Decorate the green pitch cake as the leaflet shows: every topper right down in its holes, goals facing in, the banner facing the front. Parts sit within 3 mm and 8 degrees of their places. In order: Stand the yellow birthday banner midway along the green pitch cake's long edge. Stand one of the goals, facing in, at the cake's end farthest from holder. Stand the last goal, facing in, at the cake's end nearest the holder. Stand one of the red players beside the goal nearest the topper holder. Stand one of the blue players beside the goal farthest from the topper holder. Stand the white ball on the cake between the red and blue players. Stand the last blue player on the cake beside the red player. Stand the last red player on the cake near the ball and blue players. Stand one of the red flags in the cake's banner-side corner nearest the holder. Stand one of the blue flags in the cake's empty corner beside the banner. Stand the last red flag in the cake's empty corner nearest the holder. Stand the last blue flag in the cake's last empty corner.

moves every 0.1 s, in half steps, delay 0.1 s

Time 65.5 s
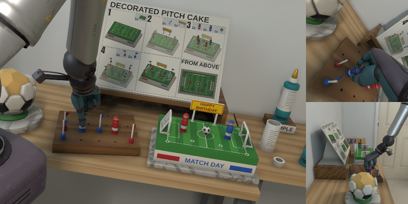C523 R465617471514599502486500599006t515532625i516562625m506544574r491540566l479539559e477488403

Rm500500497
Rm500500497r500500497l501501497
Rm500500497
R501486497m500500497r499500497l501501498
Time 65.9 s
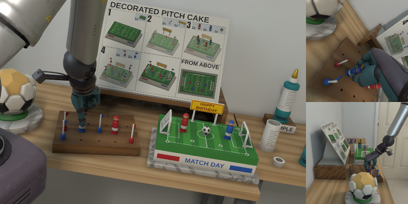C523 R465617471514599502486500599005t515533624i515561625m507544569r491540561l479540555e477488403

R501462497m500500497r499500497l500500498
R507428496
R520400495501502502500m500500497r500501497l500500498
R547392489501506502500
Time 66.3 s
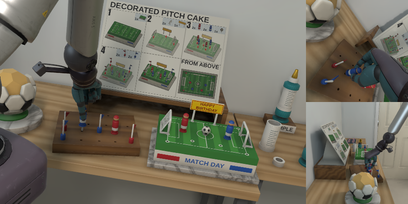C523 R466608470514599502486500599005t515533624i515561625m507544566r490540558l479540553e473481397

R578404483501508502500m500500497l500501499
R606426479501508502500
R624448476500508500500m500501498r500501499l500501499
R633464475500510500500
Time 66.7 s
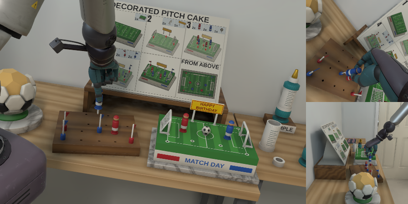C523 R484594468513599502491499600005t515533624i515561625m507545563r490541557l478541551e474476382

R635472474502510499500
R637474473503510501500r499502499
R636474471503510501500
R636474471501510502500
